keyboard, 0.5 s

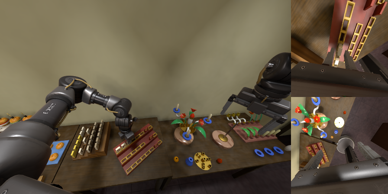R 372 307 239, 0 100 0, 65 0 -76, 110. L -116 628 328, 0 100 0, 64 0 -77, 31. Camera 773, 0 62 78, 100 0 0

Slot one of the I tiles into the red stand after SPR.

L> a59 r30 w31 q9
